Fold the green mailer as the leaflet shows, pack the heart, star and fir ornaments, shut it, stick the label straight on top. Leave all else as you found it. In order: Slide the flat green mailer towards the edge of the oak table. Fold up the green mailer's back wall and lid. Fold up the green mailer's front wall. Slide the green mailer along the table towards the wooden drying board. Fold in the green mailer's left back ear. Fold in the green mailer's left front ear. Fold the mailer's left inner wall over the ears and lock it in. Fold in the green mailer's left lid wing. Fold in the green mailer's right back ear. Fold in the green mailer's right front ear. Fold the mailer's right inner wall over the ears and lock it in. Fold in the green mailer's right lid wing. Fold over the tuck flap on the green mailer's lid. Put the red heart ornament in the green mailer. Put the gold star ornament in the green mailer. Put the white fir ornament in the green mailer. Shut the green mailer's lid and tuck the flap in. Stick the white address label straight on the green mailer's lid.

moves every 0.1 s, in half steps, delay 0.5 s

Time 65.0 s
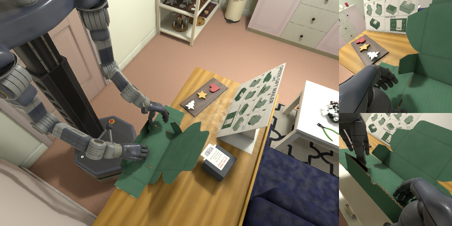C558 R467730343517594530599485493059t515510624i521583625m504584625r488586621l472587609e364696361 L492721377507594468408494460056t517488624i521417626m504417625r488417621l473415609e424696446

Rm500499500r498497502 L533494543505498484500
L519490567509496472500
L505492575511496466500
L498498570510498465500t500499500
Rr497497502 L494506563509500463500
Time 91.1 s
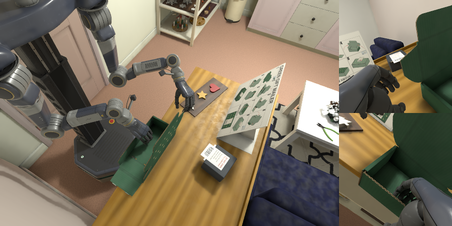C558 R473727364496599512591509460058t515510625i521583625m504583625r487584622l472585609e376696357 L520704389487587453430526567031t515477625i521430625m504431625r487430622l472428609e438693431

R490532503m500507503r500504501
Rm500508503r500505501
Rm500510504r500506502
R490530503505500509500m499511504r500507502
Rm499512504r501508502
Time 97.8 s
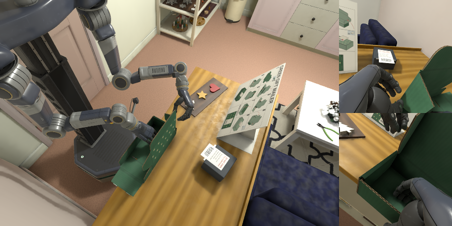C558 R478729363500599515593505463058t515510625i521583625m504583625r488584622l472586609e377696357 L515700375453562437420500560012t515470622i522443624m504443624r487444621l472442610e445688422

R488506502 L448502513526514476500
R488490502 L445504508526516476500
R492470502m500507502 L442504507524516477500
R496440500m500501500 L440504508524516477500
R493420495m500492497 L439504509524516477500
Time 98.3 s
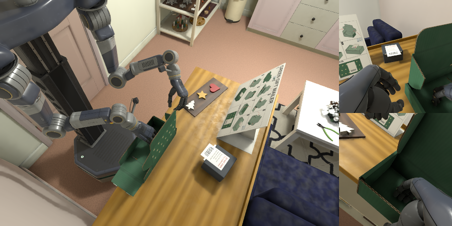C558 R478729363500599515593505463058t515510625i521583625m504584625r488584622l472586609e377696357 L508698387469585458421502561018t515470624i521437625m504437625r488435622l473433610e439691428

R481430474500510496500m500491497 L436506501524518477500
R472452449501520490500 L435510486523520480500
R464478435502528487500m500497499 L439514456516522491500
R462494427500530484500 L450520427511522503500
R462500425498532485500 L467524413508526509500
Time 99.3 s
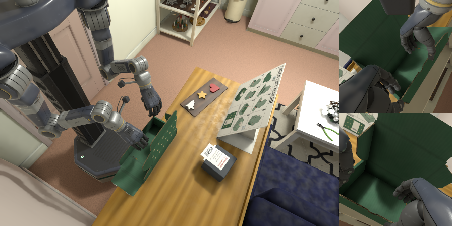C558 R468710348511598516583500444058t515510625i521583625m504584625r488584622l472586609e373696358 L479703380494600502448495585019t515471624i521436625m504436625r488435622l473433610e424696446

R500516418507520484500 L511582499503520501500
R527526416511512487500 L506564503498512501500
R542530415515506489500 L503548505493506504500
R546532422515502489500 L503536505488500507500
R542540460509500492500 L504522507481498511500
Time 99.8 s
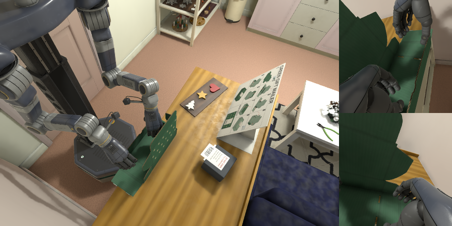C558 R460710326530595511562490422058t515510625i521583625m504584625r488584622l472586609e359695361 L480717362489599513476485596019t515471624i521436625m504436625r488435622l473433610e431693429

R536548507504500495500 L504524516476500518500m499496502
R531534535 L505526518473500522500i500496501m499494503r499497501
R525512541500500500500 L504530519475500521500m499493503r499496502
R516500528 L502532515485500515500i500499500m500493503
L500532509t499502501i500501500m500493503r499497502
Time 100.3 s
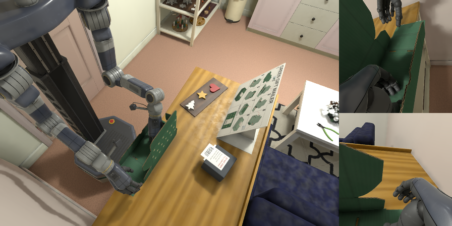C558 R469718304542589519554493416058t515510625i521583625m504584625r488584622l472586609e370696360 L482730362486599507485491598016t515471624i521439624m504440623r488437621l473433610e431694431

Lt499501501i500502500m500497502r499499502
Lt499497499i500504499m500500501
Lt499493499i500505499m500501500r499499501
Lt499494499
R503502498 Lt499497500i500501500
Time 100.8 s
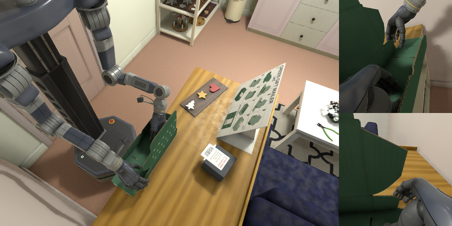C558 R475723311543588521554494416058t515510625i521583625m504584625r488584622l472586609e372696359 L483729363474595485486512598017t516468623i521435625m504437624r488436620l473433610e431694434

R506502499 Lt499501500i500499500m500498501
R506502499 Lt499503501i500498500
Lt499504501i500498500m500497502
hold
Lt499505502i500498501
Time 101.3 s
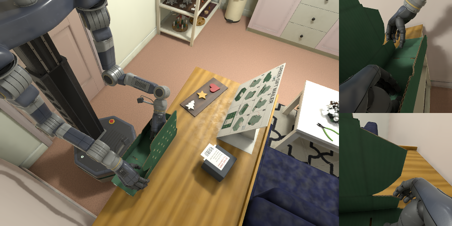C558 R475723311543588521554494416058t515510625i521583625m504584625r488584622l472586609e372696359 L483730362474595485486512598008t516463622i521440624m504440623r489438619l473433610e431694434

R499500503t500499499i500499500
R488494516499498498500t501504500i500497500m500499500 Lt499506502
R476490532t500499500i500499500m500499500
R472494543t501500500
R476500555t500499500i500501500
R485506563
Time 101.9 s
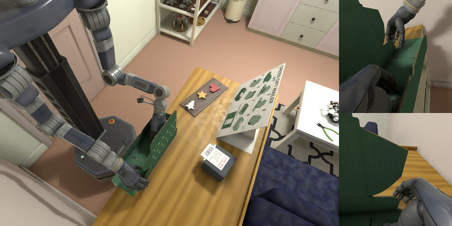C558 R475723311543588521554494416058t515510625i521583625m504584625r488584622l472586609e372696359 L483730362474595485486512598010t517463622i521437625m504439623r489438619l473433610e431694434

R498514565497498502500
R518520561491498508500
R536522556488498511500
R550514541492498514500
R548502524497498511500i500498500
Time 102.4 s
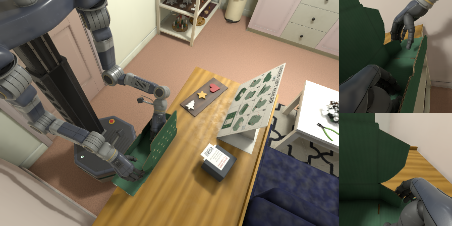C558 R469722321543588520554493416058t515511625i521584625m504583625r488584622l472586609e362695362 L483730362474595485485512598010t517463623i521437625m505439623r489438619l473433610e431694434

R505480504501504502500
R461462488504512495500
R449454471509522500500
R459456459511528508500i500501501
R464460456513530511500i500501500
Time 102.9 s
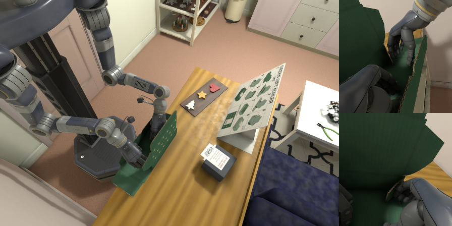C558 R476726335536592514556491418057t515511625i521583625m504583625r488584622l472586609e364695359 L483730362474595485485512598010t517463623i521437625m505439623r489438619l473433610e431694434

R457466460511532512500
R438480471509532511500
R421498482506528510500
R425518489505524509500
R445534492502518508500
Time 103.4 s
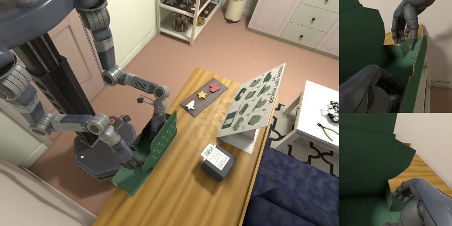C558 R467715329536592514541498409057t515511625i521582626m504583625r488584622l472586609e364695360 L483730362474595485485512598010t517463623i521437625m505439623r489438619l473433610e431694434

R486544487500510504500
R524542482
R551524481
R563508485
R564500501
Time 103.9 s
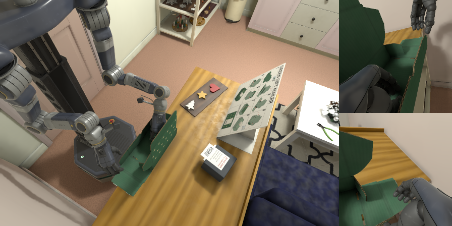C558 R448714323532594511515507401057t515511625i521583625m504583625r488584622l472586609e359695362 L483730362474595485485512598010t517463623i521437625m505439623r489438619l473433610e431694434

R562500520
R552500540t503501500
R537500553
R518500556
R503502546
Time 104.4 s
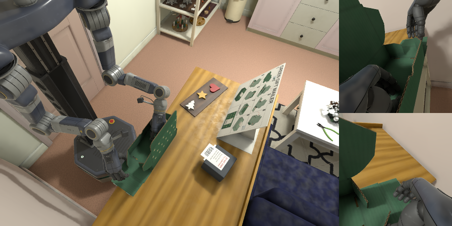C558 R457721319531594511512507401058t513510624i521583625m504583625r488584622l472586609e364695360 L483730362474595485485512598010t517463623i521437625m505439623r489438619l473433610e431694434

R499504526t501498500
hold
hold
R503502496t499498500
R506500478
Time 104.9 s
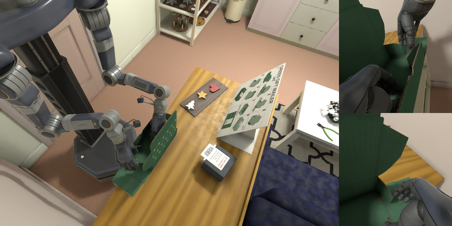C558 R466721330531594510512507401055t516512624i521583625m504583625r488584622l472586609e373696357 L483730362474595485486512598010t517463623i521437625m505439623r489438619l473433610e431694434

R503498457496500500500
R481492449482502496500t498499499
R452490451471504493500
R439492461466504492500
R440496467463502491500t500501500
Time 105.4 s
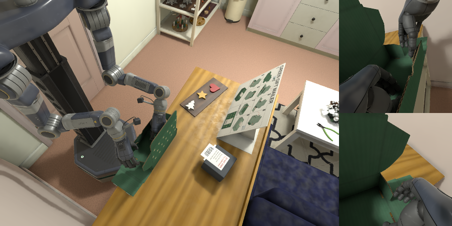C558 R466721332531594511512507401057t517511625i521583625m504583625r488584622l472586609e373696357 L483730362474595485486512598010t517463623i521437625m505439623r489438619l473433610e431694434

R443504477464500488500t500501501
R445510480464500488500e412474503
R446514485464500488500
R447518486465498487500
R447520486466498489500
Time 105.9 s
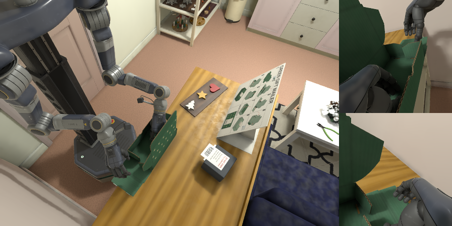C558 R456719318536593489509484402058t515510624i521583625m504583625r488584622l472586609e362695360 L483730362474595485486512598010t517463623i521437625m505439623r489438619l473433610e431694434

R453524485466498489500
R473540485475498491500
R496554484485500494500
R521542479
R537526477
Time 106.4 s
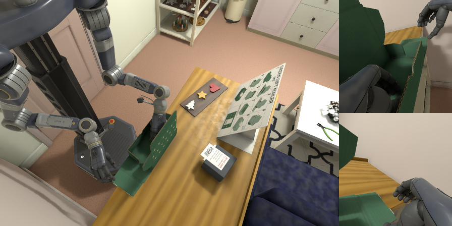C558 R440722312546579459507451413057t515511625i521583625m504583625r488584622l472586609e339688361 L483730362474595485485512598010t517463623i521437625m505439623r489438619l473433610e431694434

R542512477
R537504477
R522502486
R510502497
R503500501
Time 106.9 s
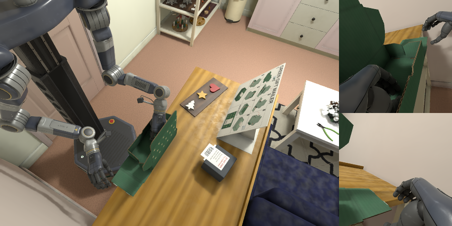C558 R438731307551569448504437422057t515511625i521583625m504583625r488584622l472586609e337687360 L483730362474595485485512598010t517463623i521437625m505439623r489438619l473433610e431694434

hold
hold
hold
R503500501
hold
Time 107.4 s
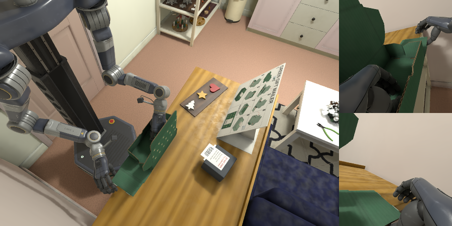C558 R444733303550569448504438422057t515511625i521583625m504583625r488584622l472586609e344690360 L483730362474595485485512598010t517463623i521437625m505439623r489438619l473433610e431694434

hold
R502478499502498499500
R501456497505500497500
R498442501513502495500
R500434509521504493500
R503434514527506492500
R511440519531508490500
R518448524534510490500
R524452530536510494500t502502499
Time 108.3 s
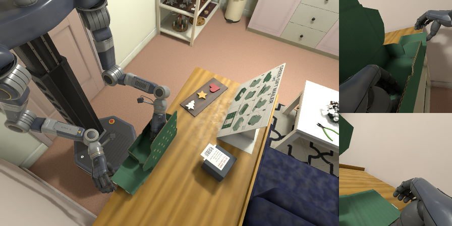C558 R444726303552570450503440420058t515510625i521583625m504583625r488584622l472586609e342689360 L483730362474595485485512598010t517463623i521437625m505439623r489438619l473433610e431694434

R529460536537510496500
R534470545535510497500
R538480552535510497500t503501500
R541488553535510497500t503500501
R540498546533510498500t502499501
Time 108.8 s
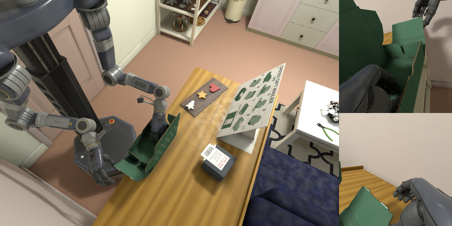C558 R446710309555577467493465407058t514510625i521583625m504583625r488584622l472586609e342689363 L483730362474595485485512598010t517463623i521437625m505439623r489438619l473433610e431694434

R540506542530512500500t502499501
R539514538523514501500t501498500
R538520531518514504500
R538530522515512506500
R537538516509512509500t500495500
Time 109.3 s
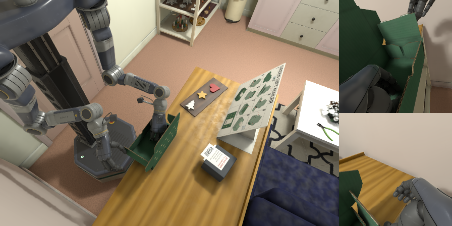C558 R455703323557582489483498401055t516512624i521583625m504583625r488584622l472586609e358694360 L483730362474595485485512598010t517463623i521437625m505439623r489438619l473433610e431694434

R533542506504514511500t500494500
R534542499498512513500
R532542491491510517500
R531538485487508518500
R526532481486506519500t499500501
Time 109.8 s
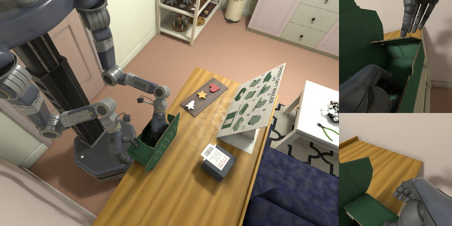C558 R464709331554584497471516406054t516513624i521583625m504583625r488584622l472586609e374696357 L483730362474595485485512598010t517463623i521437625m505439623r489438619l473433610e431694434

R521526481486504517500t499502501
R514516488491502509500
Rt500505500
R503502498498502501500t501505500
Rt501506500
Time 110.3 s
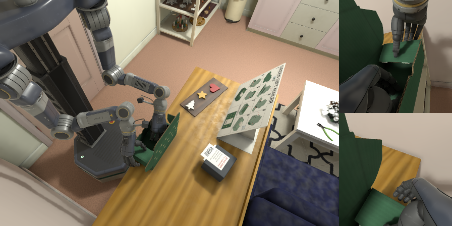C558 R472719329541591488460506409061t516507624i521583625m504583625r488584622l472586609e387695355 L483730362474595485486512598010t517463623i521437625m505439623r489438619l473433610e431694434

Rt502506500
Rt502501500i500496500m500496500r500496500l500496500
R507506496497500502500t501499500i500495500m500495500r500495500
R512510493493502504500t501499500i500495500m500495500r500495500l500496500
R515512494490502503500i500495500m500495500r500495500l500496500
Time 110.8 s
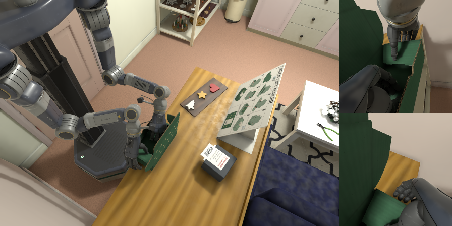C558 R474722327535592482458498409060t514507625i521583625m504583625r488584622l472586609e393693355 L483730362474595484486512598010t517463623i521437625m505439623r489438619l473433610e431694434

R515514494490502503500i500495500m500495500r500495500l500496500
R515514494491502505500t501501500i500495500m500495500r500495500l500496500
R515512494491502505500i500495500m500495500r500495500l500496500
R512510493494502501500i500496500m500495500r500495500l500496500
R509508492496502497500i500496500m500495500r500495500l500496500
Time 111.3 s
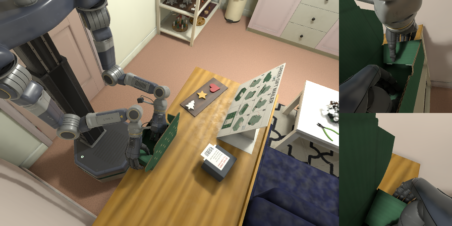C558 R476723326533592479457494410057t514505624i521578625m504578625r488579622l472581609e394693354 L483730362474595484486512598010t517463623i521437625m505439623r489438619l473433610e431694434

R505506493i500496500m500495500r500495500l500496500
R503504494499500498500i500496500m500495500r500495500l500495500
R502502492500500496500i500496500m500495500r500495500l500495500
R501502493500500496500i500496500m500495500r500495500l500494500
R502502495501500497500i500496500m500495500r500495500l500494500
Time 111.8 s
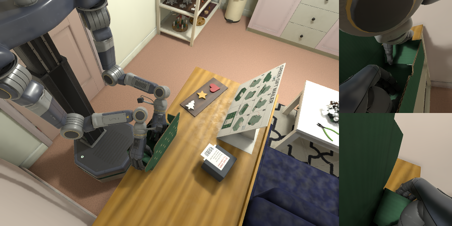C558 R479726325531591472456487411050t514505624i521570625m504570625r488571622l472574609e399692354 L483730362474595484486512598010t517463623i521437625m505439623r489438619l473433610e431694434

R502500495501500497500i500495500m500495500r500495500l501494500
R502500495i500495500m500495500r500494500l501494500
R502500495499500498500i500495500m500495500r500494500l500494500
R503498496497500499500i500495500m500495500r500494500l500494500
Ri500495500m500494500r500494500l500494500
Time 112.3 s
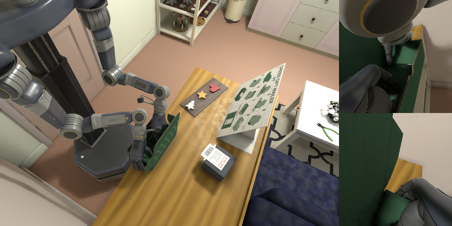C558 R479726323534590472456488411045t514503624i521564625m504562625r488563622l472566609e398692354 L483730362474595484486512598010t517463623i521437625m505439623r489438619l473433610e431694434

R502498499497500502500m500497500l500495500
R502498499t502522499i500492496m500496497
R503498501t503540494i499484493m501492495
Rt503544490i499481490m501490493
Rt502534490i498478489m501488493
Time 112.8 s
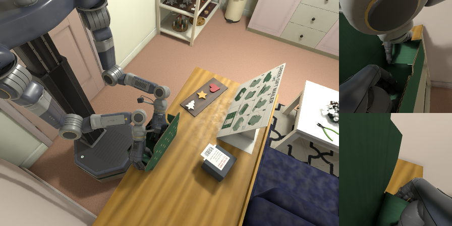C558 R479726322535589471456488411038t514503624i521557626m504555626r488554622l472557610e397692354 L483730362474595484486512598010t517463623i521437625m505439623r489438619l473433610e431694434

Rt502534489i499477487m501487492
Rt504535486i500474488m501482493r500497499l500497500
Rt504530487i497471486m502483493r500496500l500496500
Rt503529487i497474488m503487495r500497500
R501500506492498493500t502523492i498479490m502489495
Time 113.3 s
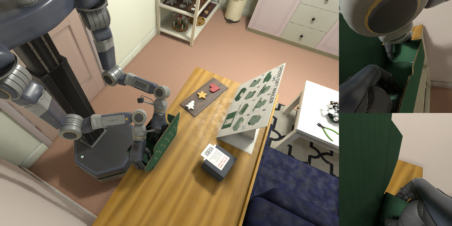C558 R479725322534589470456487411016t515522623i519554624m504552624r488551622l472553610e397692354 L483730362474595485486512598010t517463623i521437625m505440623r489438619l473433610e431694434

R500502504481496486500t501516495i498483492m501492496
R499506503478496485500t500511497i498486494m501493497
R501510502481496486500t500508498i499488495m501493496
R503516501488496491500t499507498i498489495
R503524501t499507498i496491496m500496497
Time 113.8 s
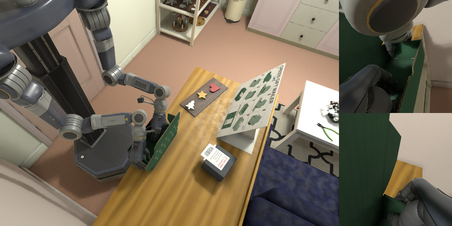C558 R479725321535588469455486412003t515530623i521548625m504547625r488547622l472549610e397692354 L483730363474595485485512598010t517464623i521437625m505440623r488439619l473433610e431694434

R504530503t499507499m501497499
R504538503t501509499i497493497m501499500
R503540501t501508499
R501538502496498497500t501507499
hold
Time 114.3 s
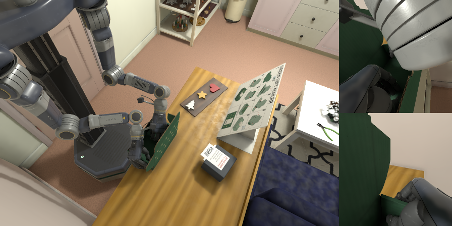C558 R479725321544579457455477414005t515526623i524547624m504544624r488547622l472549610e393693354 L483730363474595485485512598010t517463623i521437625m504440623r488438619l473433610e431694434

Rt500506499
Rt500505499i499493498m500498499
R502532499t500502499i500497499m500499499
R502524499t500499500i500501500m500501500r500501500
R502518499t500497500i500501500m500501500r500502500l500502500
R502512499t500496500i500502500m500503500r500504500l500504500
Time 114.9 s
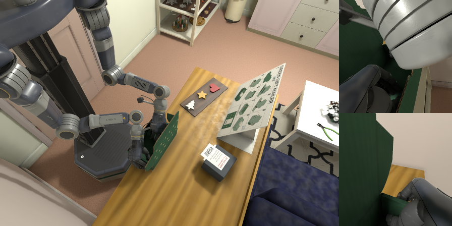C558 R479726321543580458456478413005t516527623i521548625m505546625r488547622l472549610e393693354 L483730363475595484485512598010t517463623i521437625m504439623r488438619l473433610e431694434

R500500500498500492500t500495500i500503501m500504500r500505500l500505500
R497488504505500493500t499491500i500517500m501517500r500518501l500516501
R490470510515500494500t499493501i500520501m500521501r500520500l500517500
R481454515524496498500t499498501i500517500m500516500
R475444512522486506500t499503501i500506499m499508500l501507499
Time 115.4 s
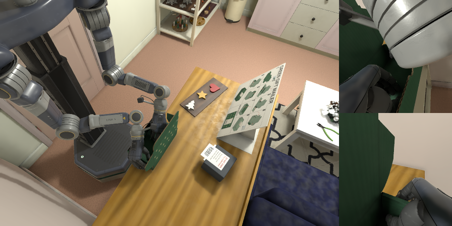C558 R479726321543580459457478413009t517525623i521551625m505548625r488548622l472550609e393693354 L483730363474595484485512598010t517463623i521437625m504439623r488438619l473433610e431694434

R471440502514474513500t499506501l501505500
R476450493505468513500t500505500
R482464489499464510500
R488478484497464504500
R494486478496464500500
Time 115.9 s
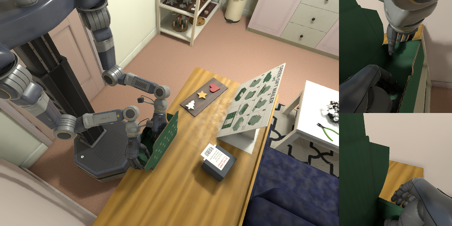C558 R476718324546584472459492409037t516518624i521571626m505569625r488570622l471568610e389694355 L483730363474595485485512598010t517463623i521437625m505440623r488438619l473433610e431694434

R499490478496462500500
R500492479495462498500
R502496478496464497500
R502496478496464497500
R502496478495462498500
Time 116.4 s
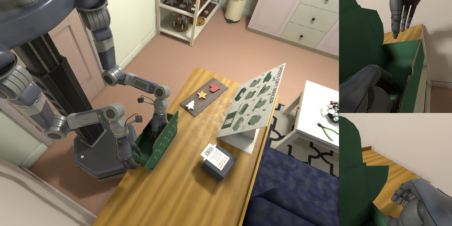C558 R471707322545589489491492401032t515523624i521570625m504570625r488571622l472572610e380696355 L483730363474595485485512598010t517463623i521437625m504440623r488438619l473433610e431694434

R500496479495462498500
R500494479495464496500
R500496479494464497500
R501496481495462498500
R502494483495462498500
